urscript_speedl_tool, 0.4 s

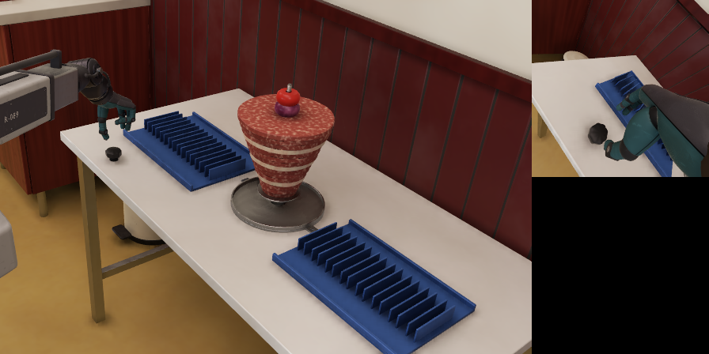R -346 795 1513, 1 100 0, 53 0 85, 58, tips 15 11 122, 24 84 123, 6 84 123, -9 31 79, -19 33 70. Base. Camera 886, 4 52 86, 100 -7 0

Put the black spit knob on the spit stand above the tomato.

speedl(in_tool([0.014, -0.002, 0.008, 0.00, 0.00, 0.00]), a=5)
rq_move(96)
set_thumb([0.000, 0.000, 0.000])
set_index([0.000, 0.000, 0.000])
set_middle([0.000, 0.000, 0.000])
set_ring([0.000, 0.000, 0.000])
set_little([0.000, 0.000, 0.000])
set_base([0.000, 0.000, 0.000])
